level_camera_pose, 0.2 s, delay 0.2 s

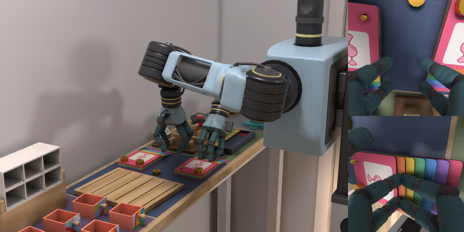R 97 614 1595, -28 84 -46, 42 54 73, 0, tips 19 -10 131, 19 1 126, -19 -2 126, -19 -15 130. L -6 578 1601, 4 100 7, -92 1 40, 34, tips 18 25 131, 19 -25 131, -19 -25 131, -19 25 131. Base. Camera 1455, 0 29 96, 100 1 0
R524653649472584454542554573000t500500500i500500500m500500500r500500500 L499645650504600507408501540034t500500500i500500500m500500500r500500500 B500500500

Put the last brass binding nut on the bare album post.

R524655649473585454542553574000t500505498i500502501m500503502r500508497 L489643636504600507413500549034
